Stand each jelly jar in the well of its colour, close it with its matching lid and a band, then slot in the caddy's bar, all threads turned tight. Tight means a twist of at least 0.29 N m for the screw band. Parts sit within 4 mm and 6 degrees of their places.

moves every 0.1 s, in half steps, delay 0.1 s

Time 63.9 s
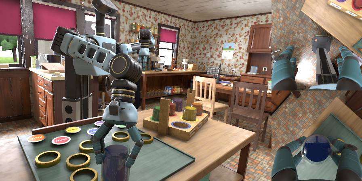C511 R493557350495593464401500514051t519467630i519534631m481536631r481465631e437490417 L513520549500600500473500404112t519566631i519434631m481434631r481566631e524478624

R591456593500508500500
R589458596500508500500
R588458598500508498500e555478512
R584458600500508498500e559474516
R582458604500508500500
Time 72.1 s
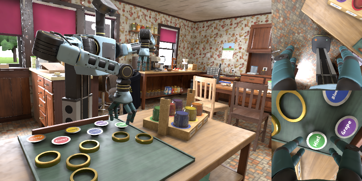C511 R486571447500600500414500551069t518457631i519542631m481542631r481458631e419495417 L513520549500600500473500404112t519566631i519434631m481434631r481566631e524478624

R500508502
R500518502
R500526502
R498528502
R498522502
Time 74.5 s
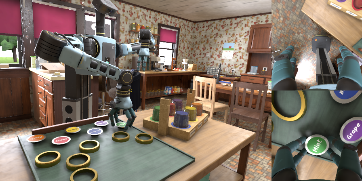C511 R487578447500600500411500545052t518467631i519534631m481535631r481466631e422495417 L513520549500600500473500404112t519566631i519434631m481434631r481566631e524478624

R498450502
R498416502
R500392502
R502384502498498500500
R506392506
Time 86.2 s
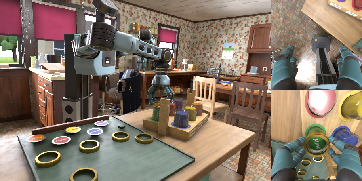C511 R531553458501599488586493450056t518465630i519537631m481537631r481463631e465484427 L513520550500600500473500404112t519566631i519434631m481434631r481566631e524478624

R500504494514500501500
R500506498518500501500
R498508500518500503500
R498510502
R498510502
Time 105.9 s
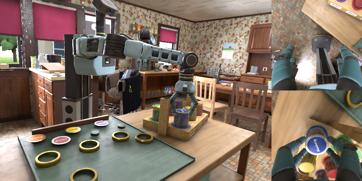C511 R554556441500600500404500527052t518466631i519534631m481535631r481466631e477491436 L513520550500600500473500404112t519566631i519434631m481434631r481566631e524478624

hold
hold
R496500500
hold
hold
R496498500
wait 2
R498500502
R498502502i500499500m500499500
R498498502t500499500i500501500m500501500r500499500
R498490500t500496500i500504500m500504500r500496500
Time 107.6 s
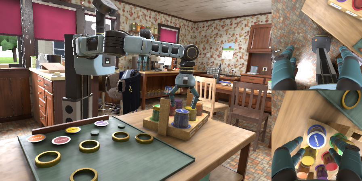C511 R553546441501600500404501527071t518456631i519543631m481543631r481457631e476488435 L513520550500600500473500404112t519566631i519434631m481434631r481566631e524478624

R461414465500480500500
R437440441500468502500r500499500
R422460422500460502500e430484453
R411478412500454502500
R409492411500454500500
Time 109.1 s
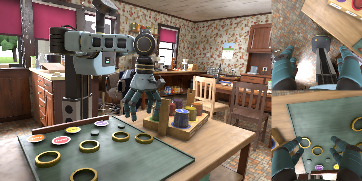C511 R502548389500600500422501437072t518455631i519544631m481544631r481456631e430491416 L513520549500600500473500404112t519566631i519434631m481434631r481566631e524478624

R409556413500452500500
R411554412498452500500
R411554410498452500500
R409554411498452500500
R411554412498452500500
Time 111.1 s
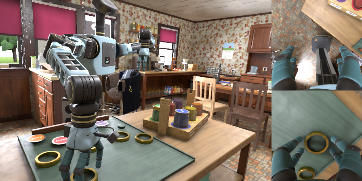C511 R468576355500600500475500403072t518455631i519544631m481544631r481456631e429498417 L513520549500600500473500404112t519566631i519434631m481434631r481566631e524478624

R498510502
hold
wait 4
R500496504
hold
hold
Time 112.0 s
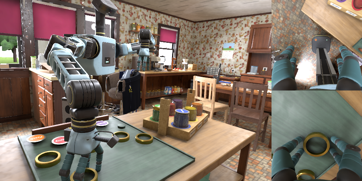C511 R468578355500600500475500403072t518455631i519544631m481544631r481456631e430498417 L513520549500600500473500404112t519566631i519434631m481434631r481566631e524478624

hold
R498496504500498500500t500506500i500494500m500494500r500506500
R498498504500496500500t500502500i500497500m500498500r500503500
R498498504500494500500t500507500i500488500m500489500r500511500
R498498502500494500500t500505500i500495500m500495500r500505500
R498498502500494500500t500505500i500495500m500495500r500505500
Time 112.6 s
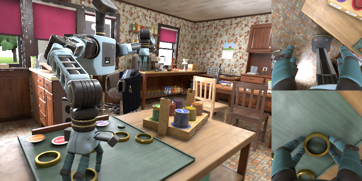C511 R468578355500600500477500403060t518462631i519537631m481538631r481461631e430498417 L513520549500600500473500404112t519566631i519434631m481434631r481566631e524478624

R500494504500494500500t500505500i500501500m500501500r500499500
R507480512498492498500i500492499m500492499r500508499
R520462525498486498500t500511498i500481497m500481497r500519497
R540448547500478500500t500516497i500471493m500471493r500528494
R561442568500468500500t500516497i500473494m500473494
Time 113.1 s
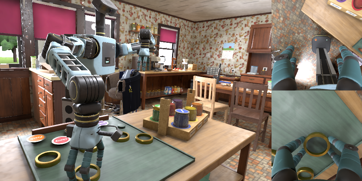C511 R472573358500600500486500401055t519465631i519536631m481536631r481463631e426496417 L513520549500600500473500404112t519566631i519434631m481434631r481566631e524478624

R576438582500460500500
R583438588500456500500
R585438590502454500500
R583438590502454500500
R583438592502454500500
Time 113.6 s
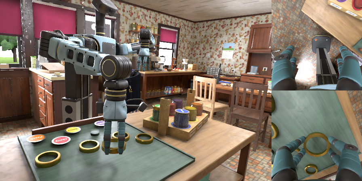C511 R489560376500600499517499402054t519465631i519535631m481536631r481463631e425493417 L513520549500600500473500404112t519566631i519434631m481434631r481566631e524478624

R585438592502456500500
R585438592502456500500
R585438592502456500500
R585438592500456500500e560482503 Le500500502
R583438592500456500500
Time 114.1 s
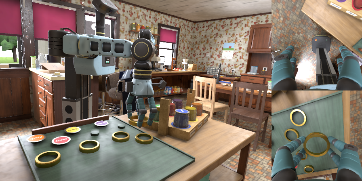C511 R506549393500600500546500411054t519465631i519535631m481536631r481463631e431492417 L513520549500600500473500404112t519566631i519434631m481434631r481566631e524478624

R583438590500454500500
R583440590500454500500
R585450592502454500500
R587462594502454500500
R587478596502454500500
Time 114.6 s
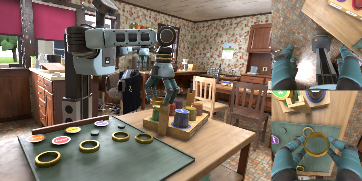C511 R527536414500600500575500434054t519465631i519535631m481536631r481463631e450487420 L513520549500600500473500404112t519566631i519434631m481434631r481566631e524478624

R587488596500454498500
R587496596500454498500
R587502594500454498500
R581508588500456498500e582494556
R572516579500462498500
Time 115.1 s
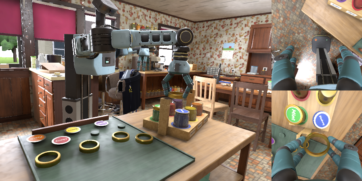C511 R544535432500600500592500461054t519465631i519535631m481536631r481463631e466487427 L513520549500600500473500404112t519566631i519434631m481434631r481566631e524478624

R550534556500472498500
R529554534500484498500
R511566515500492500500
R502564504
R498544500
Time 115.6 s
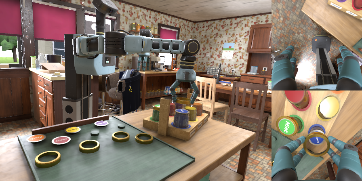C511 R554546442499600500597501477054t519465631i519535631m481536631r481463631e477490435 L513520550500600500473500404112t519566631i519434631m481434631r481566631e524477624

R496522500500500498500
hold
hold
hold
hold
hold
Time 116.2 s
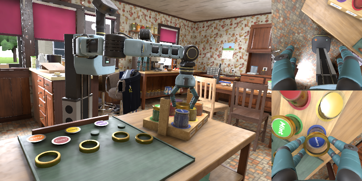C511 R553549441500600500597500477054t519465631i519535631m481536631r481463631e477491435 L513520550500600500473500404112t519566631i519434631m481434631r481566631e524478624

hold
R498500500
hold
hold
R496498500
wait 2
R502502504497500512500
R506508506496500520500
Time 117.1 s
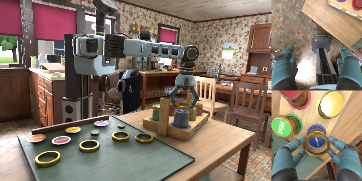C511 R553549441499600500597501477054t519465631i519535631m481536631r481463631e477491436 L513520550500600500473500404112t519566631i519434631m481434631r481566631e524478624

R509512507496500522500
R504514506495500514500
R500512504
R496510500
R490506499
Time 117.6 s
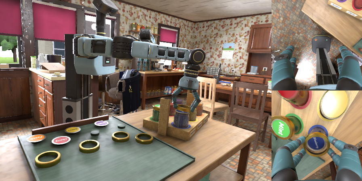C511 R555552442488599497597511477054t519465631i519535631m481536631r481463631e484492443 L513520550500600500473500404112t519566631i519434631m481434631r481566631e524477624

R484504497
R486504497501500492500
R490506499503500486500
R494508500505500482500
R496510500505500482500
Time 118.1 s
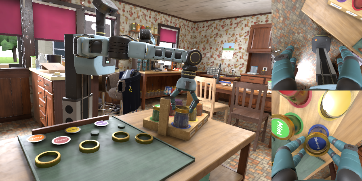C511 R553553442495600498597505477054t519465631i519535631m481536631r481463631e479493437 L513520550500600500473500404112t519566631i519434631m481434631r481566631e524478624

R498512502
R500512502
hold
hold
R500510500
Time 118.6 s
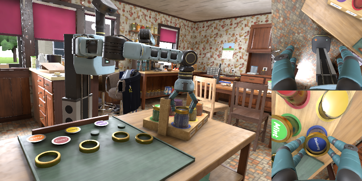C511 R553554442501600500597499476054t519465631i519535631m481536631r481463631e477493435 L513520550500600500473500404112t519566631i519434631m481434631r481566631e524478624

hold
Ri501475494m501475494r501526494
Ri501475494m501475494r501526494
R500504500i501475494m501475494r501526494
R502500500i501475494m501475494r501526494
R504502502i501475494m501475494r501526494
R504504502i501475494m501475494r501526494
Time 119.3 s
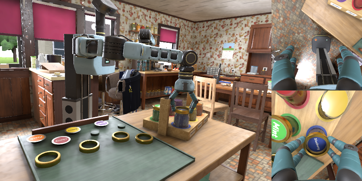C511 R554554442501600500597499477054t519465631i519535631m481535631r481463631e477494436 L513520550500600500473500404112t519566631i519434631m481434631r481566631e524478624

R498504502i501475494m501475494r501526494
R494502502i501475494m501475494r501527494
R492502503i501476494m501475494r501527494
Ri501475494m501475494r501527494
Ri502475494m502475494r502527494
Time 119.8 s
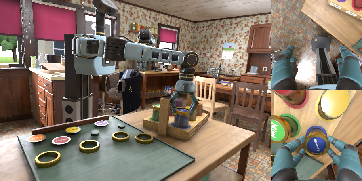C511 R554555442500600500597500477054t519465631i519535631m481535631r481463631e477494435 L513520550500600500473500404112t519566631i519434631m481434631r481566631e524477624

Ri502475494m502475494r502527494
Ri502475494m502475494r502527494
R498500500500504500500i502475494m502475494r502527494
R498502500502522500500i502475494m502475494r502527494
R496506500502548500500i502475494m502475494r502527494
R496506500500582500500i502475494m502475494r502527494
R498506500500610500500i502475494m502475494r502526494
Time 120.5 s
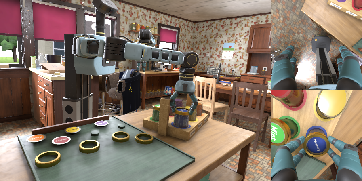C511 R554555442500600500594500466054t519465631i519535631m481535631r481463631e477494436 L513520550500600500473500404112t519566631i519434631m481434631r481566631e524477624

R498506500500626500500i502475494m502475494r502526494
R498506500500632500500i502475494m502475494r502526494
R498506500500634500500i502475495m502475495r502526495
R498506500498636500500i502475495m502475495r502526495
R498506500498636500500i502475495m502475495r502526495
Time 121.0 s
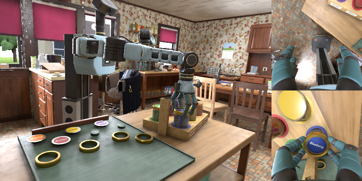C511 R554556441500600500524500403054t519465631i519535631m481535631r481463631e477494436 L513520550500600500473500404112t519566631i519434631m481434631r481566631e524478624

R498506500500636500500i502475494m502475494r502526494e502494502
R498506500500636500500i502475494m502475494r502526494
R498506500500634500500i502475494m502475494r502526494
R498506500498634500500i502475494m502475494r502526494
R498506500498634500500i502475494m502475494r502526494
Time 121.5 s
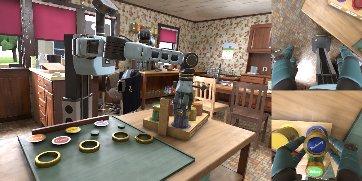C511 R554556441500600500431500428054t519465631i519535631m481535631r481463631e477493436 L513520550500600500473500404112t519566631i519434631m481434631r481566631e524478624

R498506500500636500500i502475494m502475494r502526494
R498506500500636500500i502475494m502475494r502526494
R498506500500636500500i502475494m502475494r502526494
R498506500500636500500i502475494m502475494r502526494
R498506500500636500500i502475494m502475494r502526494
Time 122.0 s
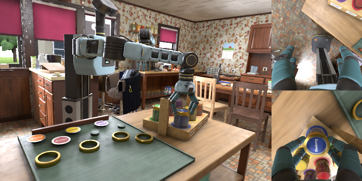C511 R553556441500600500402500519054t519465631i519535631m481536631r481464631e477494435 L513520550500600500473500404112t519566631i519434631m481434631r481566631e524478624

R498506500500634500500i502475494m502475494r502526494
R498506500500634502500i502475494m502475494r502526494
R498506500500634502500i502475494m502475494r502526494
R498506500500636502500i502475494m502475494r502526494
R498506500500636500500t499515497i502475494m502475494r502526494
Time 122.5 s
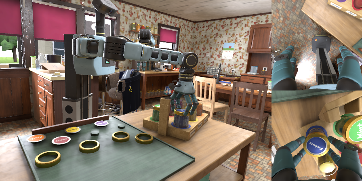C511 R553556441500600500463500593054t519465631i519535631m481536631r481464631e477494436 L513520550500600500473500404112t519566631i519434631m481434631r481566631e524478624

R498506500500636500500i502475494m502475494r502526494
R498506500500636500500i502475494m502475494r502526494
R498506500500636500500i502475495m502475495r502526495
R498506500500632500500i502475495m503475495r503526495e502496502
R498506500500612500500i503475495m503475495r503526495
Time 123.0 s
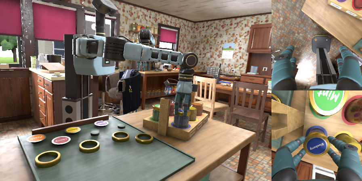C511 R553556442500600500550500587054t519465630i519535631m481536631r481464631e477494435 L513520550500600500473500404112t519566631i519434631m481434631r481566631e524478624

R498506500500588500500i503475495m503475495r503526495
R498506500500554500500i503475494m503475494r503526494
Ri503475494m503475494r503526494
Ri503475495m503475495r503526495
Ri503475495m503475495r503526495
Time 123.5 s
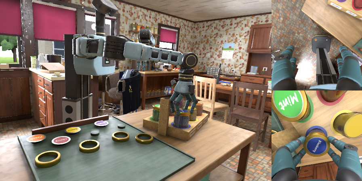C511 R553556442500600500590500543054t519465630i519535631m481536631r481464631e477493435 L513520550500600500473500404112t519566631i519434631m481434631r481566631e524478624

Ri503475495m503475495r503526495
Rt499511499i502481497m502481497r502519497
R498502498t500504499i501493499m501493499r501507499
R500496498t500499500i500501500m500501500r500499500
R502486500500494500500t500497500i500503500m500503500r500497500
R502474500500484500500t500495500i500505500m500505500r500495500
R504466502500460500500t500490500i500510500m500510500r500491500
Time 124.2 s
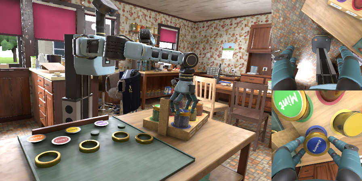C511 R554555441500600500589500546061t519461630i519538631m481539631r481460631e477492436 L513520550500600500473500404112t519566631i519434631m481434631r481566631e524478624

R504468504500434500500t500490500m500508500r500493500
R504478504500406500500t500494500i500505500m500505500r500496500
R502490504500386500500t500499500m500501500
R500498502500376500500
R498500502500374500500t500502500
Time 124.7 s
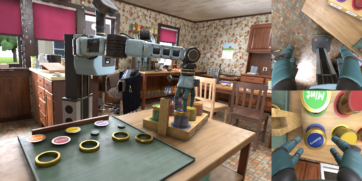C511 R555551442500600500540500592077t519453630i519546631m481546631r481454631e478491437 L513520550500600500473500404112t519566631i519434631m481434631r481566631e524478624

R498498500500372500500
R496498500500372500500
R498498500500372500500
R498500502500372500500
R498500502500372500500
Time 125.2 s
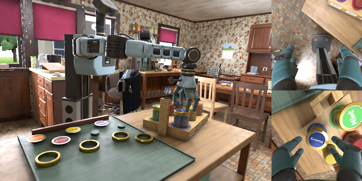C511 R555551442499600501448499586075t519454630i519546631m481546631r481454631e479492437 L513520550500600500473500404112t519566631i519434631m481434631r481566631e524478624

R496500502500372500500
R496498502500372498500
R496500500500374498500
R492508501500384498500
R490520499500402500500
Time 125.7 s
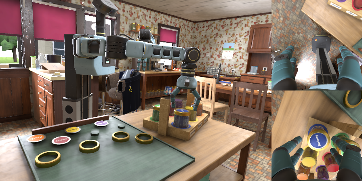C511 R555551442500600500400500509075t519454630i519546631m481546631r481454631e478493436 L513520550500600500473500404112t519566631i519434631m481434631r481566631e524478624

R490528499500430500500e498506498
R492528501500456500500
R494518500
hold
hold
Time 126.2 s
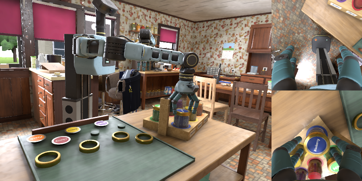C511 R554556441500600500403500475075t519454630i519546631m481546631r481454631e477494436 L513520550500600500473500404112t519566631i519434631m481434631r481566631e524478624

hold
Rt500508500i500494500m500494500r500507500
Rt500514500i500488500m500488500r500513500
R498500502500504500500t500513500i500488500m500488500r500513500
R498500502500506500500t500511500i500488500m500488500r500513500
R496500502500506500500t500506499i500490499m500490499
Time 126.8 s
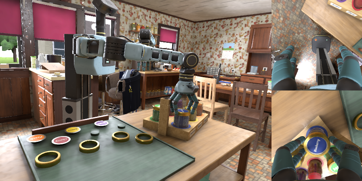C511 R554556441500600500403500477058t519464631i519538631m481539631r481463631e477494436 L513520550500600500473500404112t519566631i519434631m481434631r481566631e524478624

R496504502500506498500t500520496i500469493m500469493r500529493
R496510502500508498500t499532490i500451481m500451481r500546481
R496516502500520500500t499536488i500447476m500447476r500551476
R498518502500538500500t499535487
R498520502500566500500
